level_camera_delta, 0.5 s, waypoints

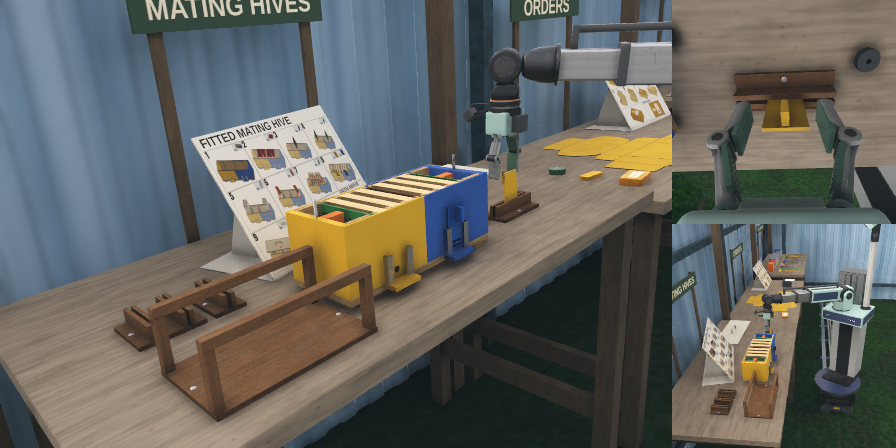R 348 311 1221, -2 100 2, 74 0 67, 62. Camera 408, -3 31 95, 100 10 0

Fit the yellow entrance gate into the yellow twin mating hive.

R500508500499500499500
